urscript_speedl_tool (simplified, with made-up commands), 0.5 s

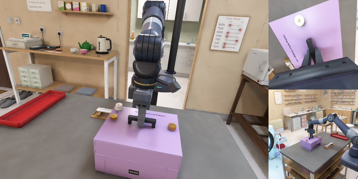R 40 278 406, 0 100 0, -19 0 -98, 16. Base. Camera 1290, 2 39 92, 100 -6 0

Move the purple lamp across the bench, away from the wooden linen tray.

speedl(in_tool([0.023, -0.053, -0.085, 0.00, 0.00, 0.00]), a=5)
rq_move(239)
set_base([0.000, 0.000, 0.000])
